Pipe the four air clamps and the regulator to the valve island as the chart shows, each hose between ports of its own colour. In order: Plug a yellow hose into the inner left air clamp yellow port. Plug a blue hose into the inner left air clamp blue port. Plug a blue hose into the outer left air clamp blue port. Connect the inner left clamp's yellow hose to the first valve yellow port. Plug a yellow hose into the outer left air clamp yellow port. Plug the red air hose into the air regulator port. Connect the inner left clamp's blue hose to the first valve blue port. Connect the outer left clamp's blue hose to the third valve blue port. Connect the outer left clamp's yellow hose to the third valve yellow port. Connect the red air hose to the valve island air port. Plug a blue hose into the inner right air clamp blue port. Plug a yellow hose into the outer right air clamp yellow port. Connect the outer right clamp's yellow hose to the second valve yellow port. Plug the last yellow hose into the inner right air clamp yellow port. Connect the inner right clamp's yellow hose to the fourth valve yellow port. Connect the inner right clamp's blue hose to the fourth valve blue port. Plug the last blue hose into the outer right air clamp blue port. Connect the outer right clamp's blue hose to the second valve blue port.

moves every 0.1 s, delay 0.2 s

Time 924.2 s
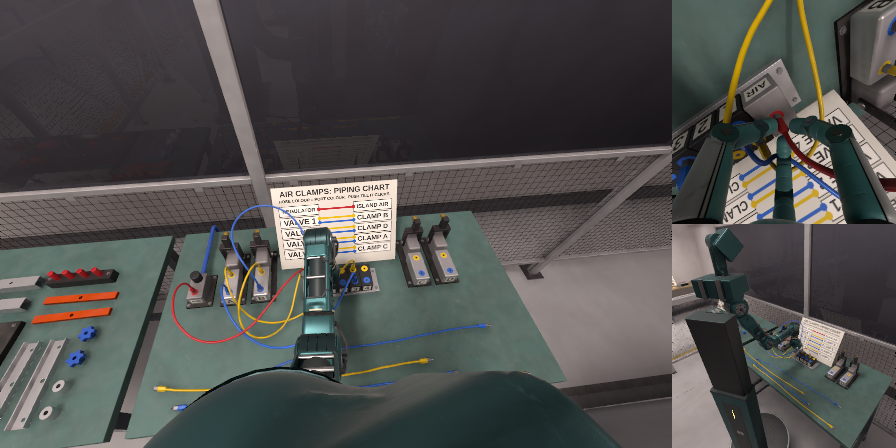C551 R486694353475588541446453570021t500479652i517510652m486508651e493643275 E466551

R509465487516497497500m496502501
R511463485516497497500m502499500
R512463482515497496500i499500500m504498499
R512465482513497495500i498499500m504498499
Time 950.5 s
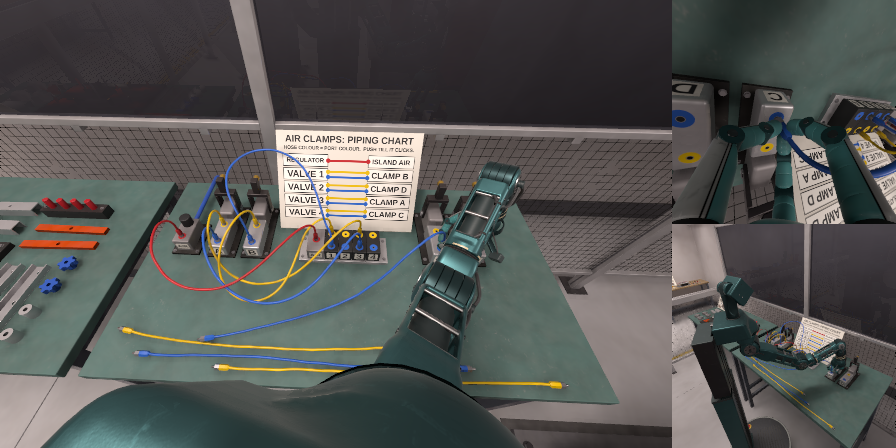C551 R576653355460591515414458527006t500489651i511506651m491505651e548612300 E530551

R497514501498500501500t500529480
hold
hold
hold
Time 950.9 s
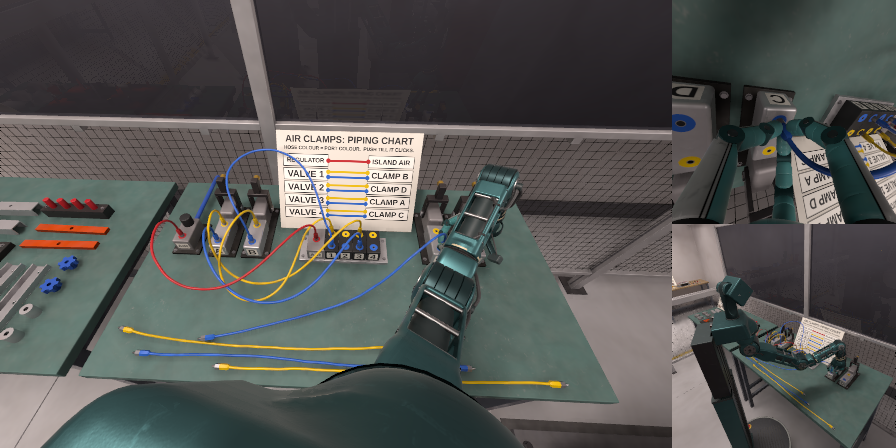C551 R576654355460591514414458528006t500489650i510506651m491505651e548612300 E530551

hold
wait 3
R496508500
R497507500
R497504500
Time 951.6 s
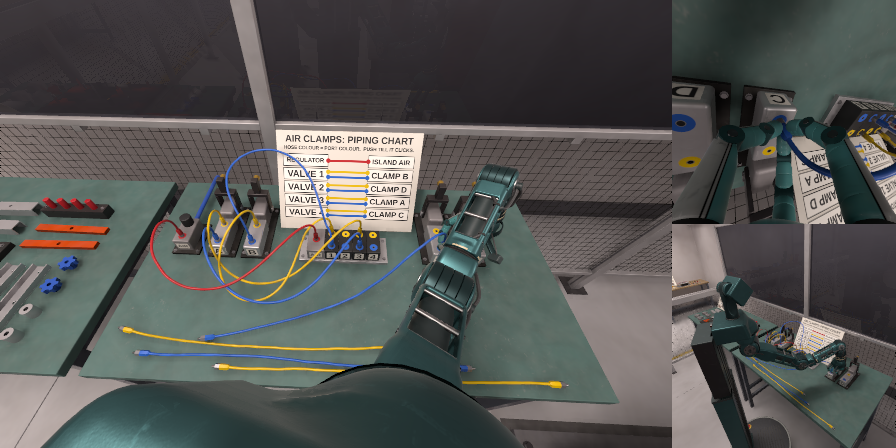C551 R576654355460591514414458528006t500489651i510506651m491505651e548612300 E530551

R497501500
R498500500
R498499500
R498498500
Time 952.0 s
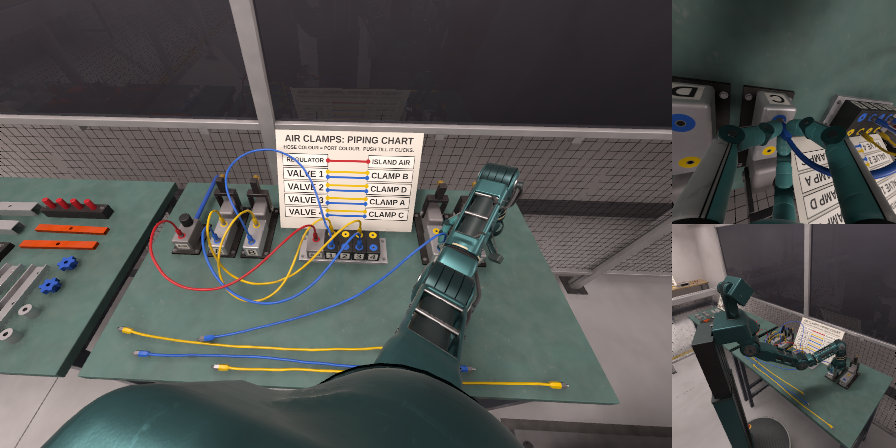C551 R576653354460591513414458528006t500489651i510506651m491505651e547611299 E530551

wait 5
R498499500t500516491i480488486m520488486
Rt500499500i499500500m501500500
R498496500501500500500i501500500m499500500
R499492500502500499500t500499500i501501500m499501500
R501486499504499497500t500500499i501501499m499501499
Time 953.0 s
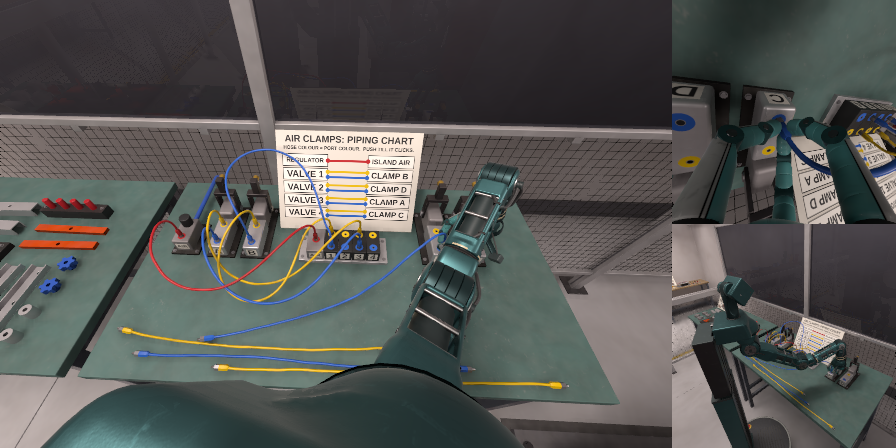C551 R576653354460591513414458528010t500486652i512507652m490506652e547612299 E530551

R504480498506498495500t500499499i502501499m498501499
R507475496508497491500t500494500i505503500m493504500
R510470495510496488500i505503501
R513466494511496487500t500496501
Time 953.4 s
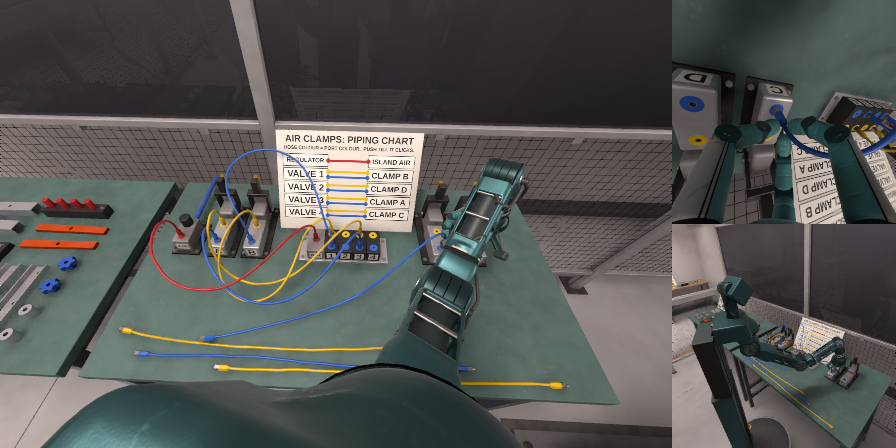C551 R578645354468592521410463522015t500484651i514508651m488507651e547614297 E530551

R517463493511496487500t500498501m497502501
R519462493509497488500
R519465493506498490500i501501500
R515473495504498493500
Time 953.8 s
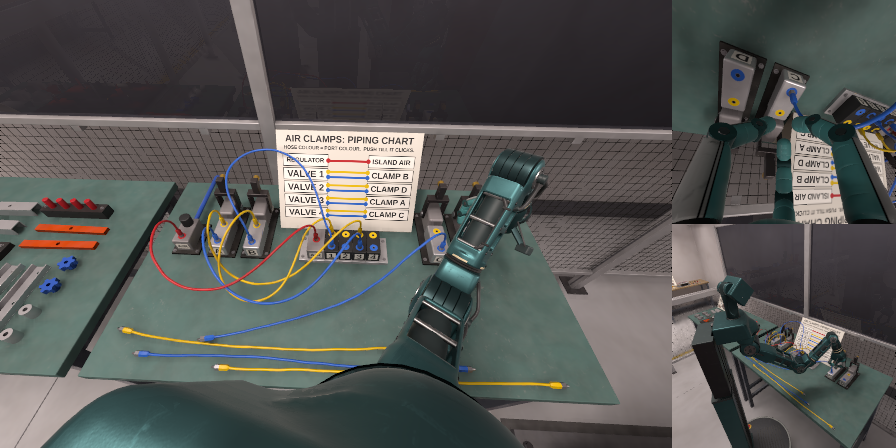C551 R585629351484593534403479512024t500479652i517510652m482510652e548616295 E530551

R510482497503499495500
R505492499
hold
hold
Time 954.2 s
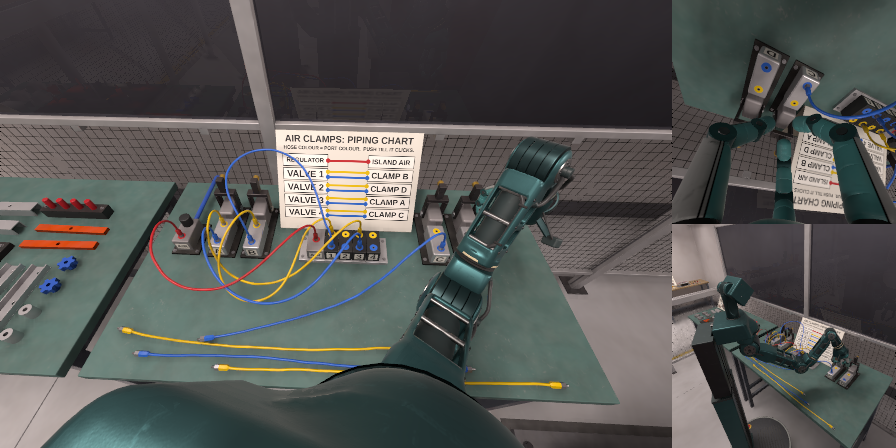C551 R590620350491592538401487510025t500479652i518511652m482510652e550614295 E530551

hold
R499503493499501496500
R499506485497502492500
R498510473495504487500
R497513462492505483500
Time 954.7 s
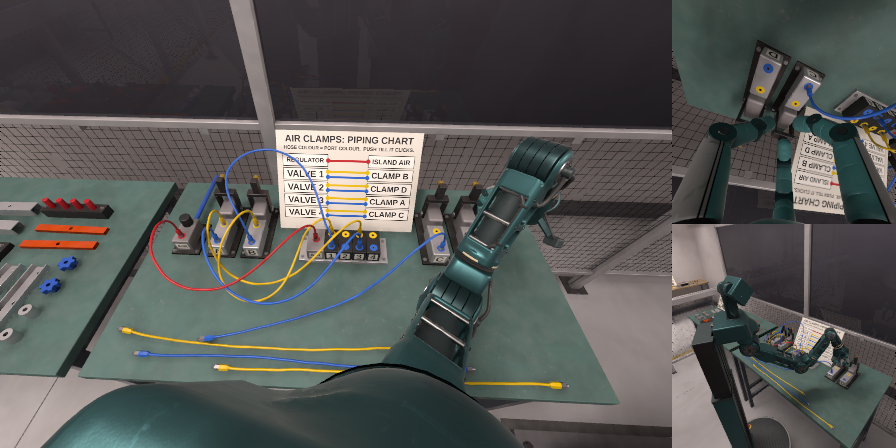C551 R590622347497593536401492512026t500479652i518511652m482510652e548617294 E530551

R494516451490507480500
R492516443488509478500
R491515439487510478500
R490514439487510479500
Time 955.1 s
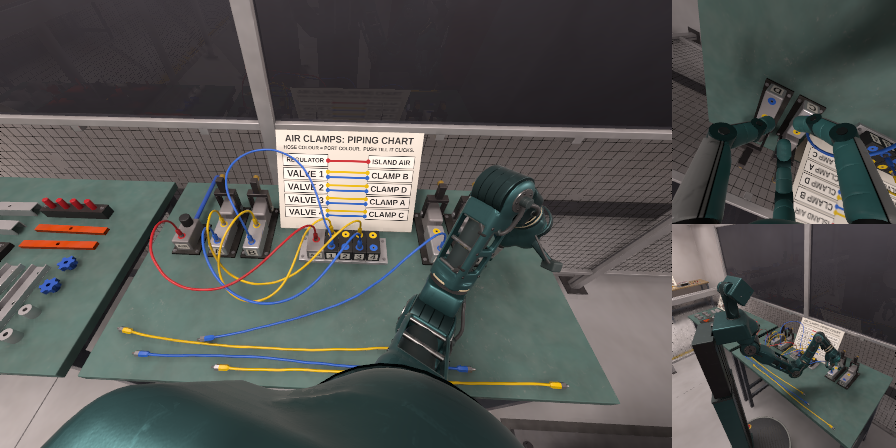C551 R589627329523594525404518520026t500479652i518511652m482510652e536632285 E530551

R490512439486510481500
R490511439486510482500
R489510438486510482500
R489509439486509482500
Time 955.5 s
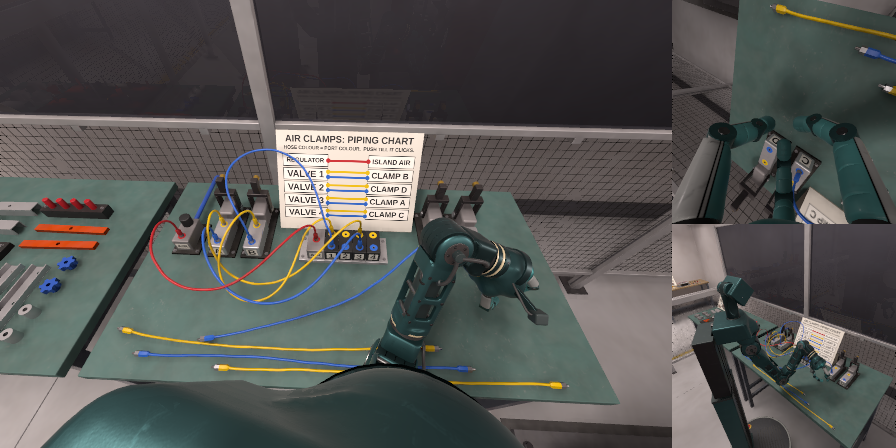C551 R586632303552586502417549526026t500479652i518511652m482510652e521645267 E530551

R490508445488508484500
R492506454490507487500
R495505467492505491500
R497503480495504494500
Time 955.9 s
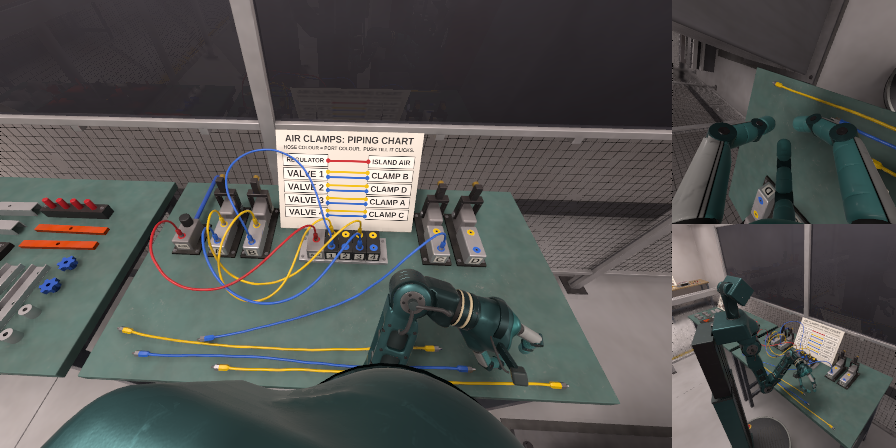C551 R581636275571567478437574524026t500479652i518511652m482510652e509650244 E530551

R498502491
hold
R500500500499500500500
hold
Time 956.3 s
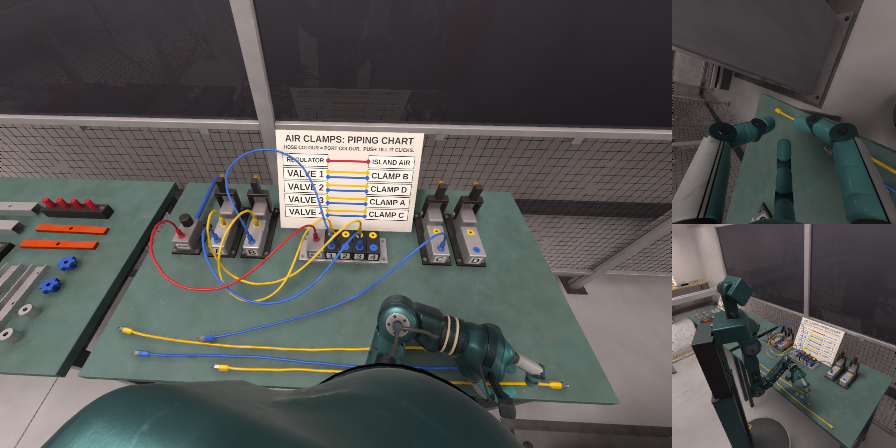C551 R580636269574562473442578523026t500479652i518511652m482510652e506650238 E530551

B501500500
B509500505
B524500512
B540501520
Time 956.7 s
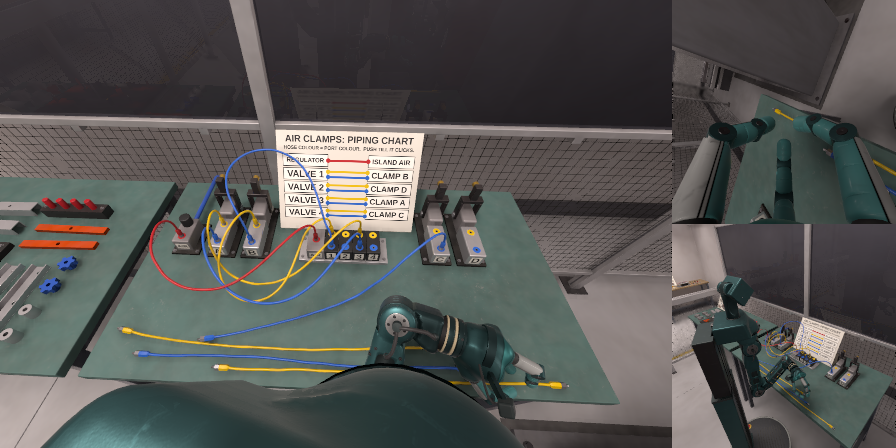C551 R580636270574562473442579522026t500479652i518511652m482510652e507650239 E530551

B549501525
B550501525
B544501522
B531501517
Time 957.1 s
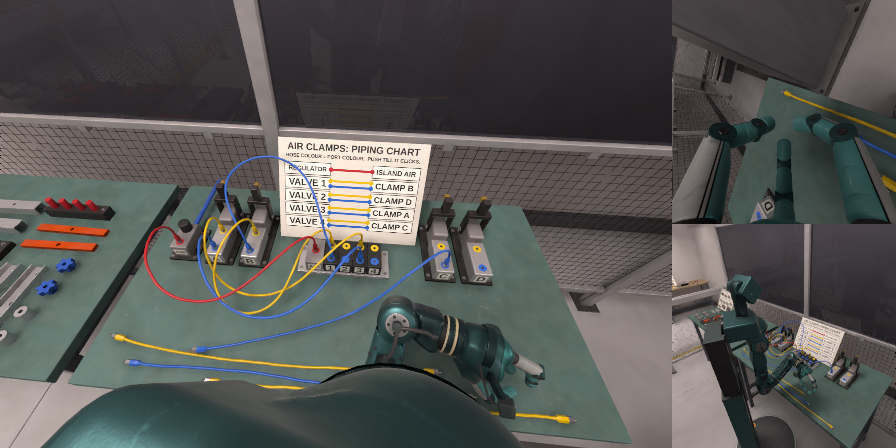C551 R580636269574562473442579522026t500479652i518511652m482510652e507650240 E530551

B514500508
B494500510
B476500524
B462499542
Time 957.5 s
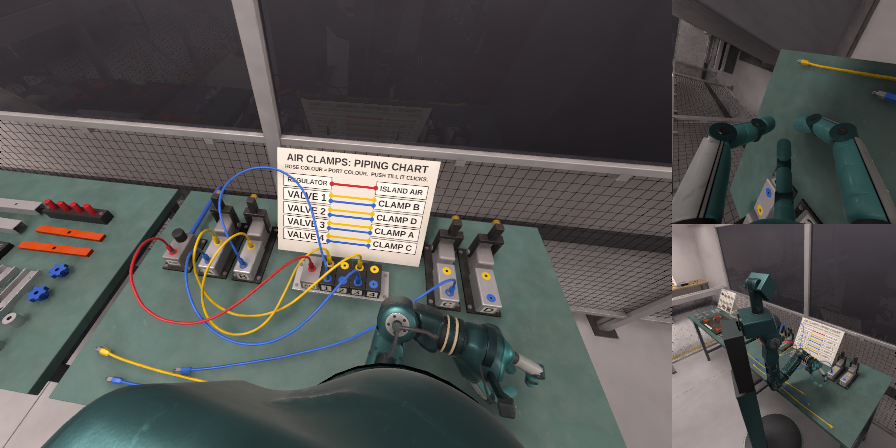C551 R580636269574562472442579522026t500479652i518511652m482510652e505650236 E530551

R497499497 B455498551
B457498549
R500500500 B467499537
B483500519
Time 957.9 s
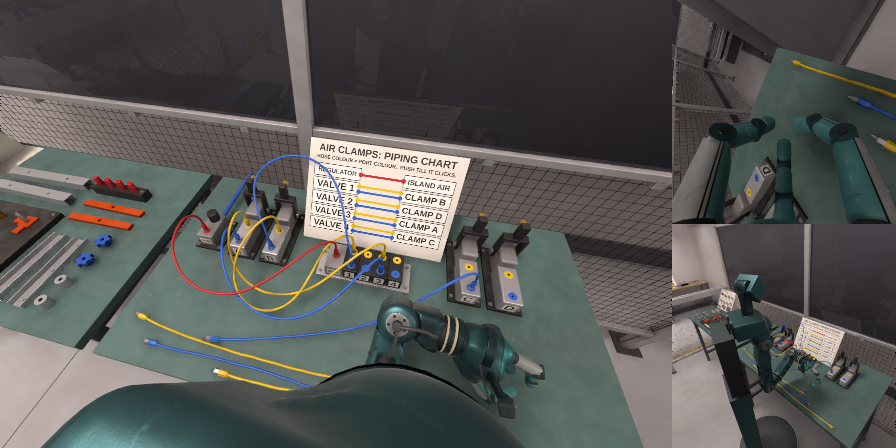C551 R580636270574562473443579522026t500479652i518511652m482510652e507650239 E530551

R504502503
hold
hold
hold
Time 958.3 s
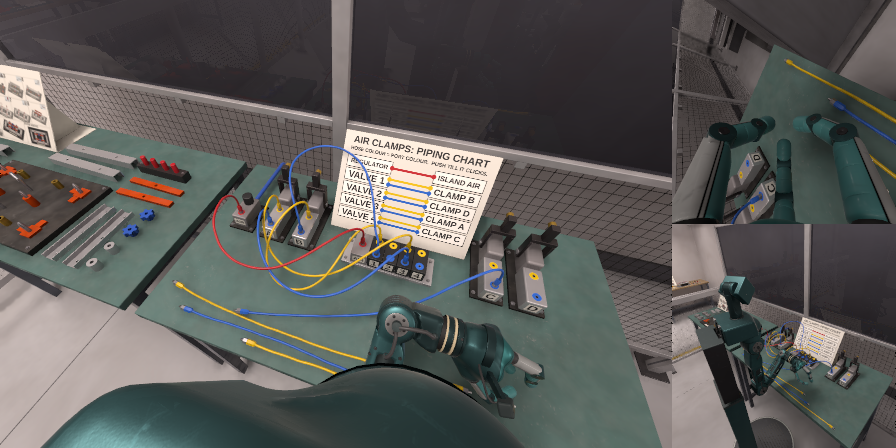C551 R580636269574562473442579522026t500479652i518511652m482510652e505650237 E530551

hold
hold
hold
hold
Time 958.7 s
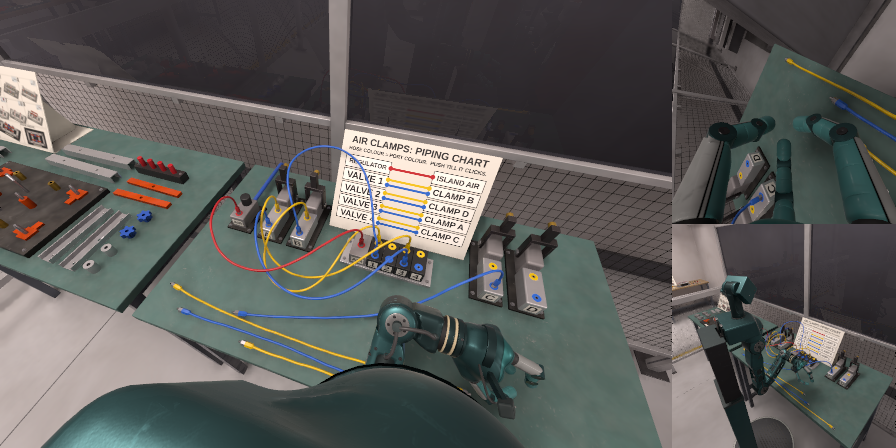C551 R580636270574562473442579522026t500479652i518511652m482510652e506650238 E530551

hold
E499500
E486500
E462500
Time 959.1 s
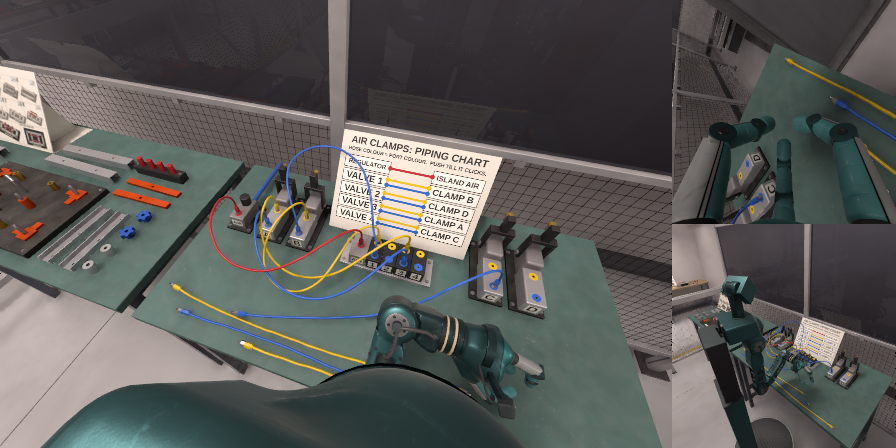C551 R580636269574562473442579522026t500479652i518511652m482510652e506650238 E530551

E439500
E433500
E449500
hold
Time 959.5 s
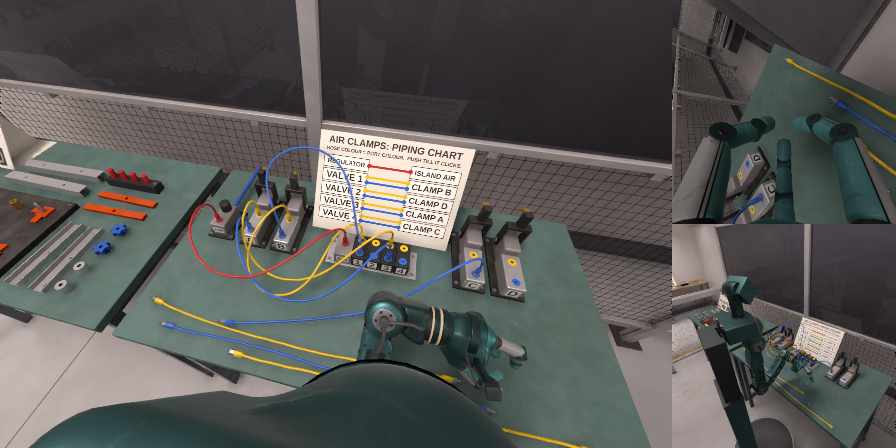C551 R572636282577562485439579512026t500479652i518511652m482510652e505650238 E521551

hold
hold
hold
hold
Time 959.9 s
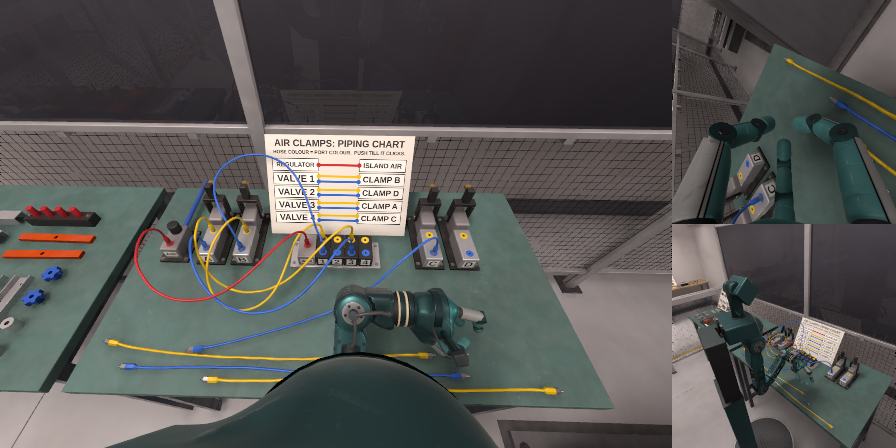C551 R565636291579562496438579504026t500479652i518511652m482510652e503650239 E513551

hold
R496504500
R490510500
R483517500500499500500
R476524501500498501500
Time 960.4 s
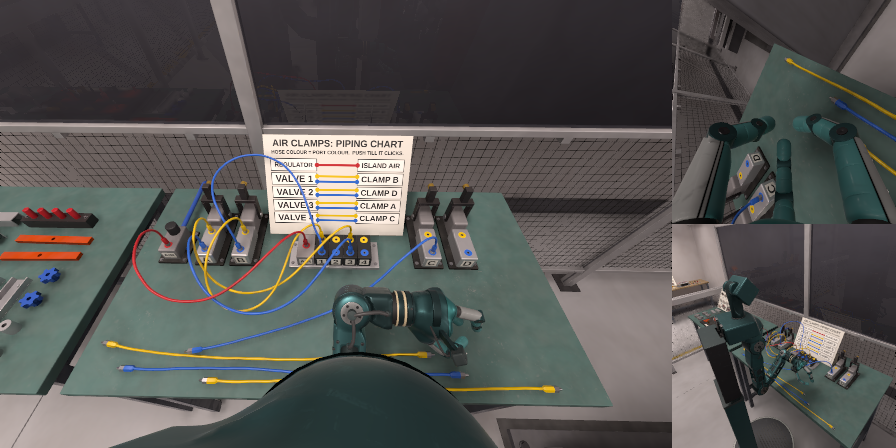C551 R562638291579562496438579504026t500479652i518511652m482510652e503650238 E513551

R470531501
R467535502500499500500
R469533503
R473528503
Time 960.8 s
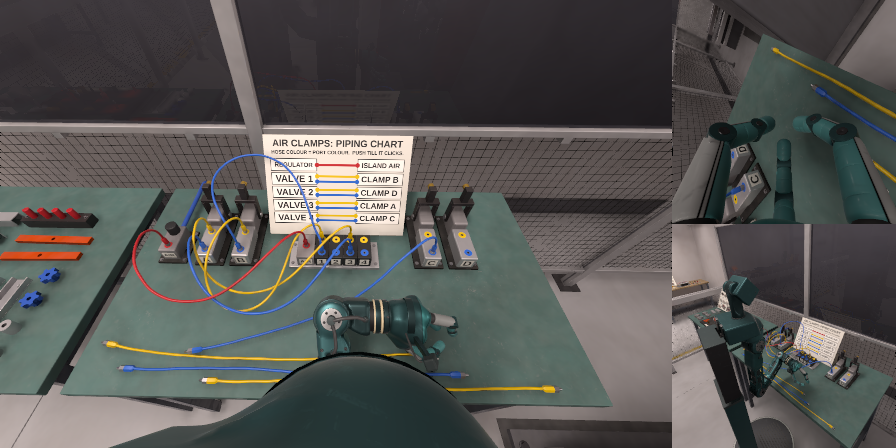C551 R552649292579562498438579502026t500479652i518511652m482510652e505650232 E513551

R480520503
R487513502
R494507501
hold
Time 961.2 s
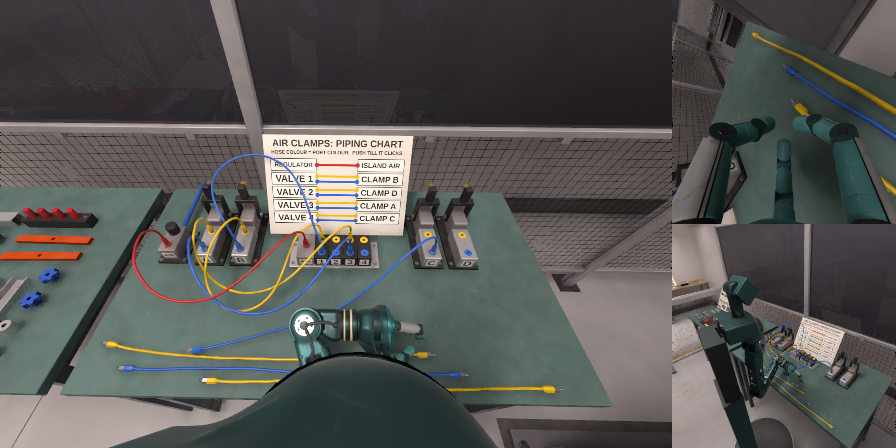C551 R542659293579561498439579502026t500479652i518511652m482510652e506650233 E513551

hold
hold
hold
hold
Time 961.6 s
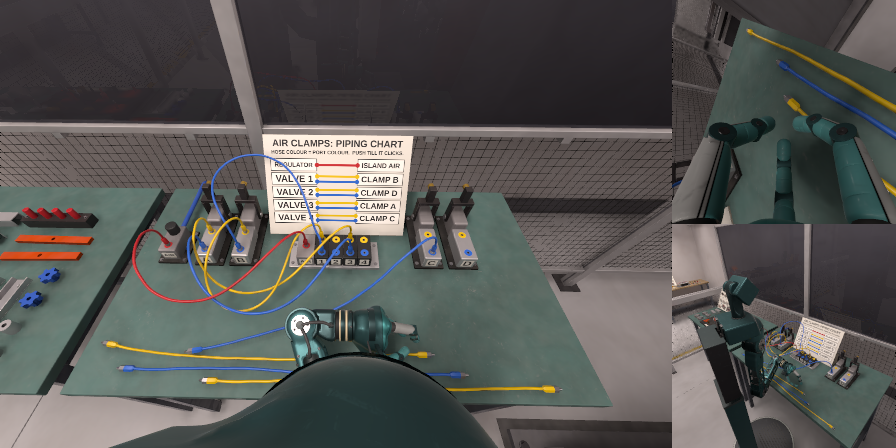C551 R541661293579562498438579502026t500479652i518511652m482510652e506650233 E513551

hold
R504501498
R509504495
R516507491499499499500
R520509488499498499500
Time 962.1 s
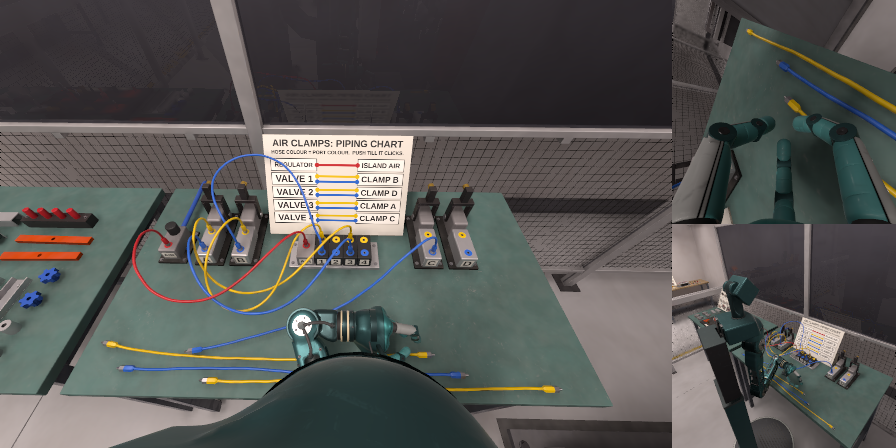C551 R543661292579562498438579502026t500479652i518511652m482510652e507650232 E513551

R517510490
R511510493
R505510497
R501509499
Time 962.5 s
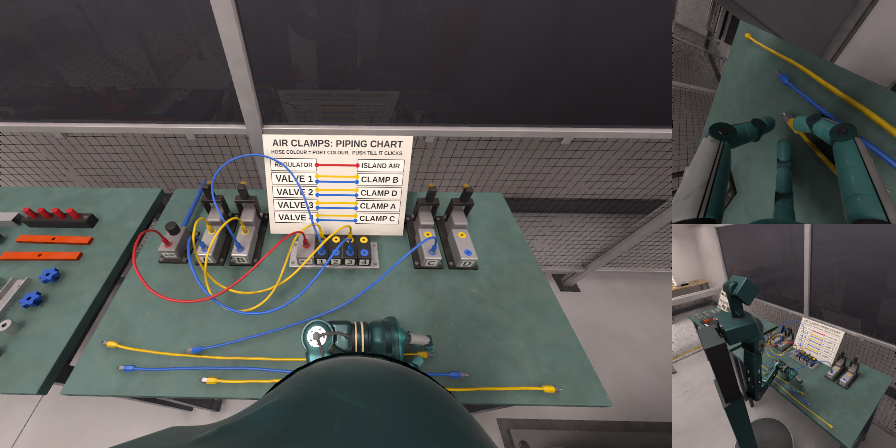C551 R550665288579561499439579501026t500479652i518511652m482510652e507649225 E513551

R500507500
R500505500
hold
Ri500500501
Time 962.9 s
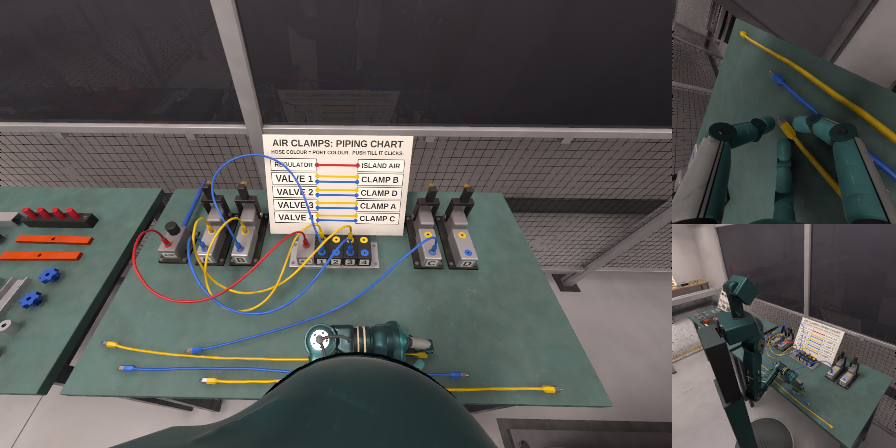C551 R550668288579561499439579501025t500479652i518510652m482510652e507649224 E513551

hold
hold
Ri501501501m498501501
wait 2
Rt500505500i496498500m503498500
hold
Rt500505500i496497500m504498500
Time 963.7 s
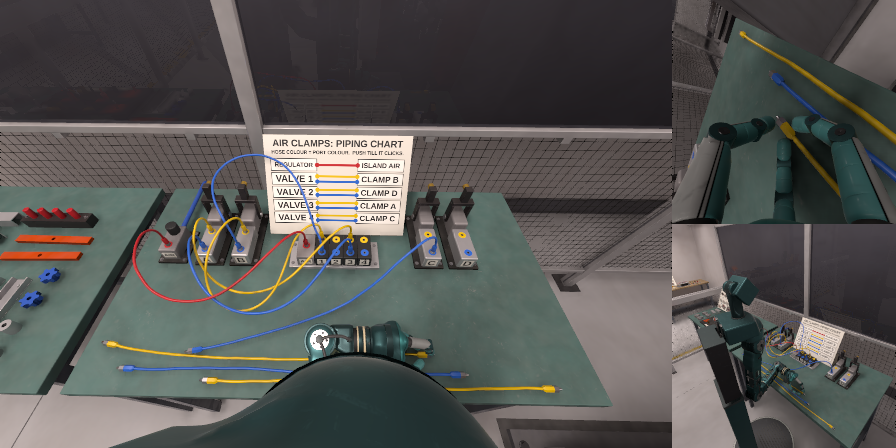C551 R550668288579561499439579501023t500480652i517510653m483510652e507649224 E513551

Rt500505500i496497500m503498500
R500501500t500505500i496498500m503498501
Rt500505500i500500499m499501500
Rt500505500i501500499
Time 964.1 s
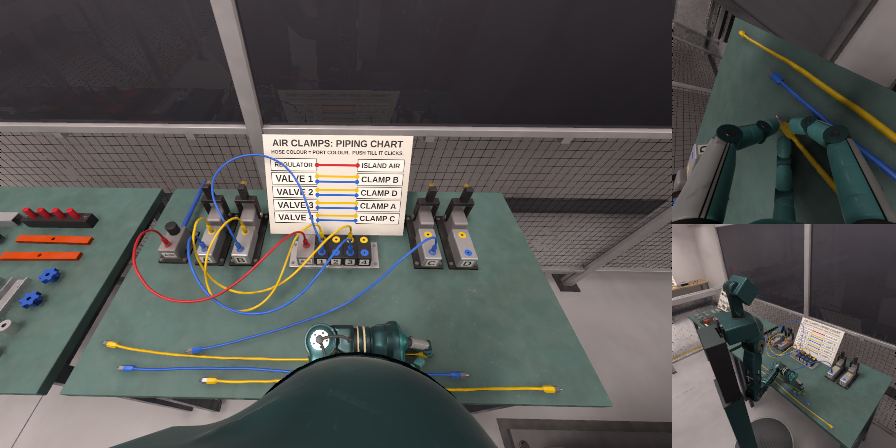C551 R550669288579561499439579501012t500487653i513507653m487508653e507649224 E513551

Rt500505500
Rt500505500
Rt500501499i499500500m500500501
Rt500507495i489494494m510494495
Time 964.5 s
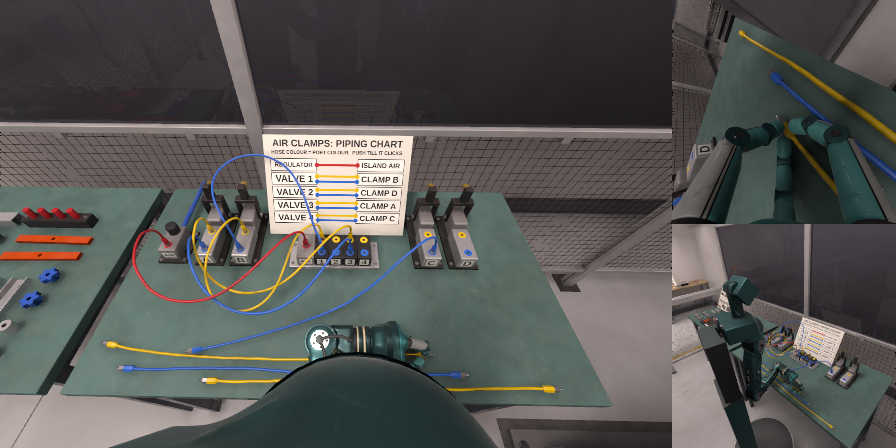C551 R550669288579561499439579501009t500493653i513508652m486508652e507649224 E513551

Rt500517488i476486484m523487485
Rt500526480i465480469m534480470
Rt500524481i466480468m534480469
Rt500522483
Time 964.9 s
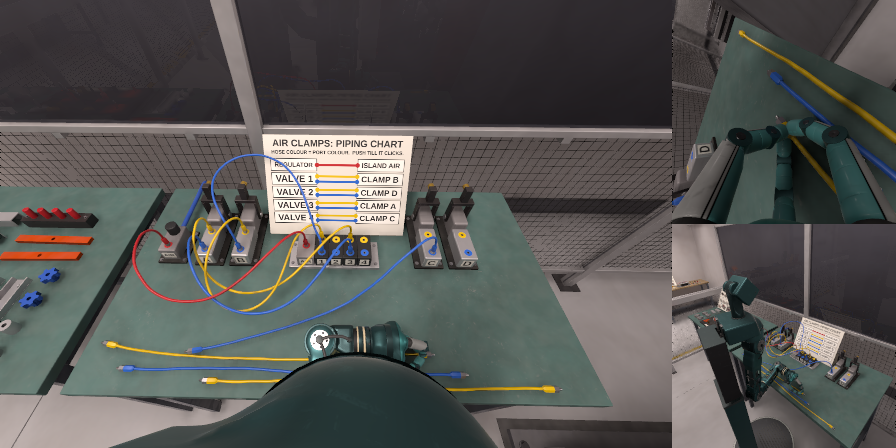C551 R550669288579561499439579501000t500500648i510506650m490506650e507649224 E513551

Rm533481470
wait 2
R500499500
R500496500
R500490500
R500482500
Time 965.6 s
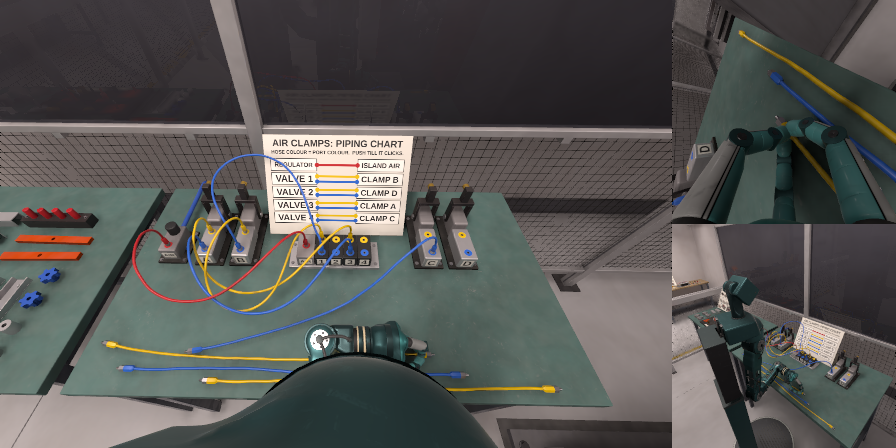C551 R550668288579561499439579500000t500500647i510506650m490506650e507649224 E513551

R500479500
R500481500
R500487500
hold
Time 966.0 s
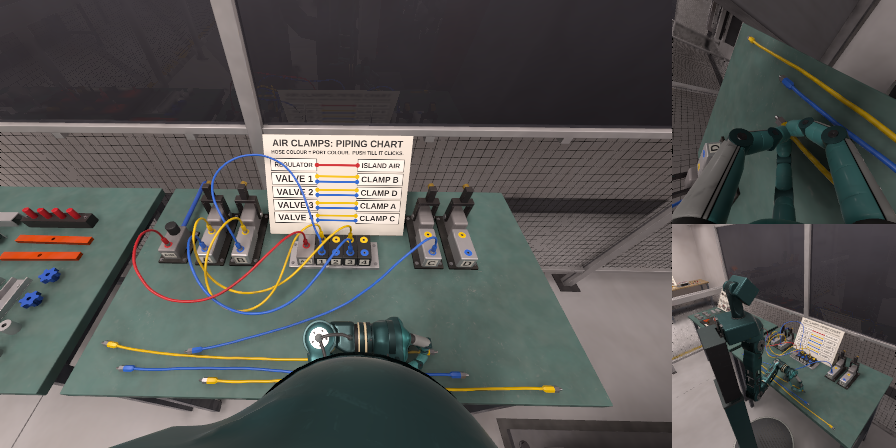C551 R550660288579561499439579500000t500500647i510506650m490506650e507649225 E513551

hold
hold
R507500500
R515499500
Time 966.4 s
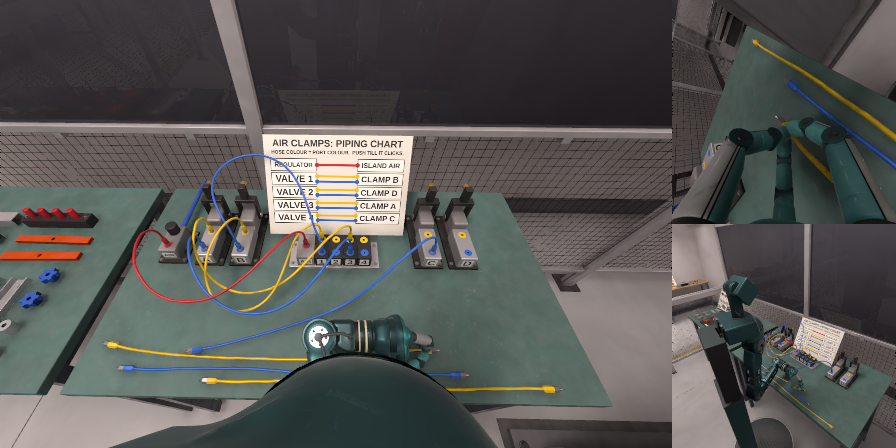C551 R550659288579561499439579500000t500500647i510506650m490506650e507649225 E513551

R525499499
R535499499
R545499498
R551498498
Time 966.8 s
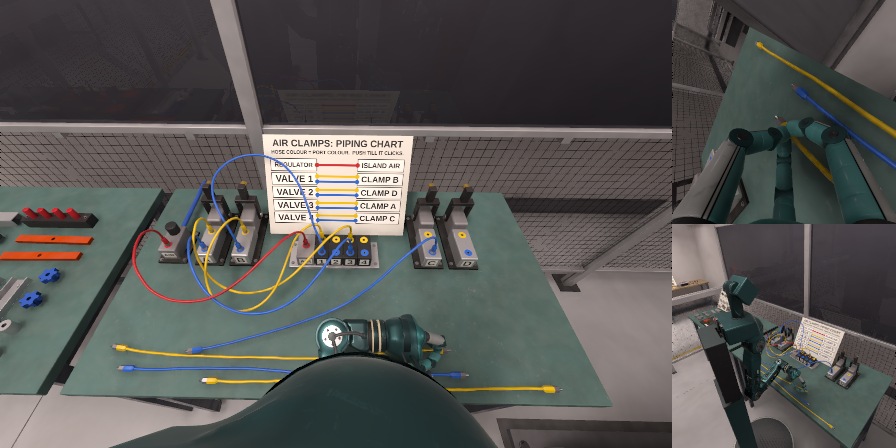C551 R560659288579562498438579501000t500500647i510506650m490506650e503649224 E513551

R554498498
R554498498
R555498498
R555498498
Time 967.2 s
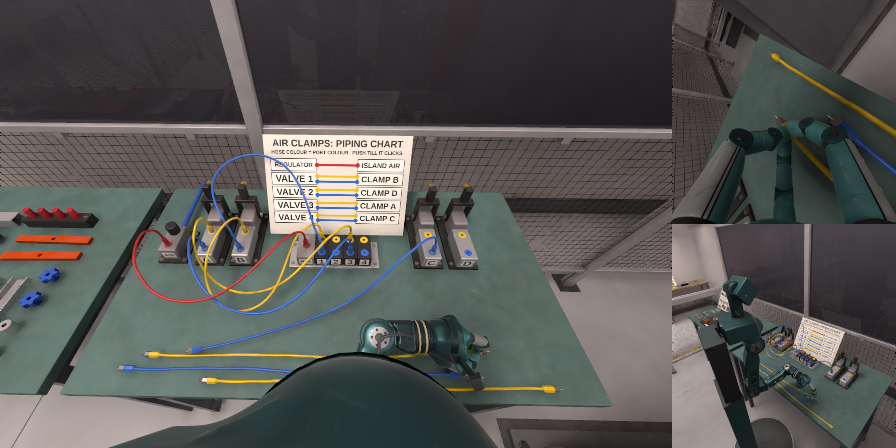C551 R586658286579562498438579501000t500500647i510506650m490506650e498649230 E513551

R555498498
R555498498
R554498499
R554498499
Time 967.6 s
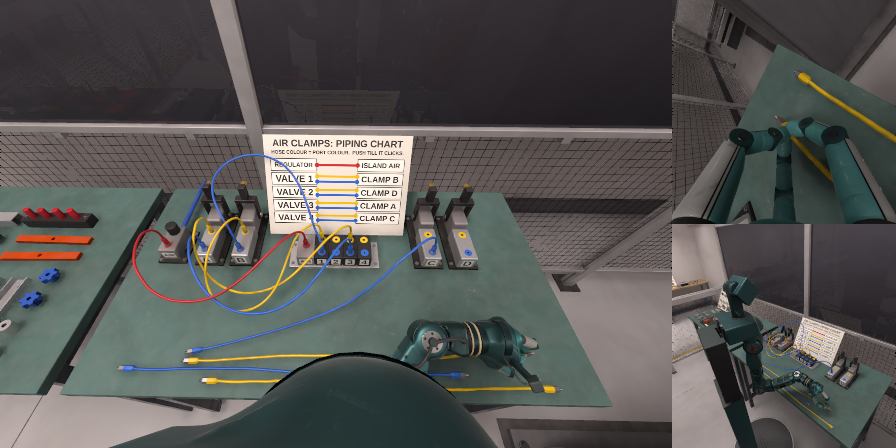C551 R607657285579562498438579501000t500500647i510506650m490506650e504650242 E513551

R550498501501500501500
R544497505503502503500
R531496514506504506500
R517495524509507510500
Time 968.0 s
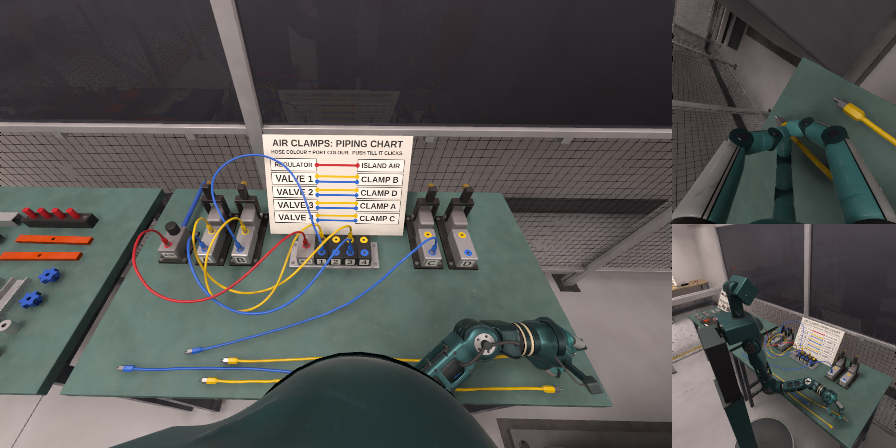C551 R628657286577563499437577503000t500500647i510506650m490506650e519648252 E513551

R501494535512510516500
R490493543514512520500
R483491548516513523500
R481490549517514525500
